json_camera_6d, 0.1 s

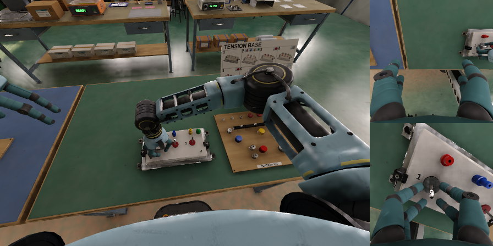R -105 107 555, 0 58 82, 80 -49 34, 28, tips 19 -22 130, 19 22 131, -19 17 130, -19 -17 130. L -400 -15 328, 0 58 81, 99 -11 8, 112, tips 19 66 131, 19 -66 131, -19 -66 131, -19 66 131. Base. Camera 570, 0 -58 -82
{"right": {"position": [-0.105, 0.107, 0.555], "rotation": [-0.598, -0.653, 0.465, 0.802, -0.488, 0.345], "gripper": 0.028, "thumb": [0.019, -0.022, 0.130], "index": [0.019, 0.022, 0.131], "middle": [-0.019, 0.017, 0.130], "ring": [-0.019, -0.017, 0.130]}, "left": {"position": [-0.400, -0.015, 0.328], "rotation": [-0.132, -0.807, 0.576, 0.991, -0.106, 0.078], "gripper": 0.112, "thumb": [0.019, 0.066, 0.131], "index": [0.019, -0.066, 0.131], "middle": [-0.019, -0.066, 0.131], "ring": [-0.019, 0.066, 0.131]}, "base": [0.000, 0.000, 0.000]}

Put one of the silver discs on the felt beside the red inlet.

{"right": {"position": [-0.105, 0.105, 0.553], "rotation": [-0.597, -0.654, 0.464, 0.802, -0.487, 0.345], "gripper": 0.013, "thumb": [0.019, -0.020, 0.130], "index": [0.019, 0.019, 0.130], "middle": [-0.019, 0.017, 0.130], "ring": [-0.019, -0.017, 0.130]}, "left": {"position": [-0.400, -0.015, 0.328], "rotation": [-0.132, -0.807, 0.576, 0.991, -0.106, 0.078], "gripper": 0.112, "thumb": [0.019, 0.066, 0.131], "index": [0.019, -0.066, 0.131], "middle": [-0.019, -0.066, 0.131], "ring": [-0.019, 0.066, 0.131]}, "base": [0.000, 0.000, 0.000]}
